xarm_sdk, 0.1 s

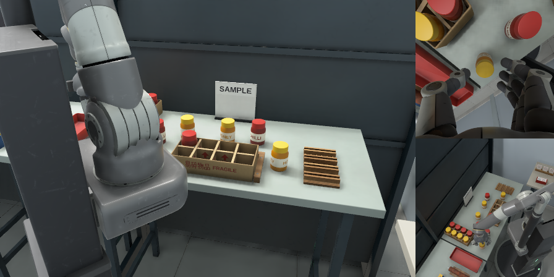R 111 420 113, 0 -4 -100, -5 -100 4, 64, tips 0 -44 176, 30 42 178, 0 43 178, -30 42 178. Camera -133 -603 591, 48 74 -48, 83 -55 -1
arm.set_servo_cartesian([110.9, 419.6, 112.8, 177.8, -0.1, -2.9])
arm.set_gripper_position(355)
arm.move_thumb(0.0, -44.1, 176.1)
arm.move_index(30.3, 41.9, 178.1)
arm.move_middle(0.0, 42.8, 178.1)
arm.move_ring(-30.3, 41.9, 178.2)

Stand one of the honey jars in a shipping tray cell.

arm.set_servo_cartesian([110.7, 418.8, 97.6, 177.8, -0.1, -2.9])
arm.set_gripper_position(227)
arm.move_thumb(0.0, -32.1, 176.1)
arm.move_index(30.3, 29.9, 178.1)
arm.move_middle(0.0, 30.8, 178.1)
arm.move_ring(-30.3, 29.9, 178.2)
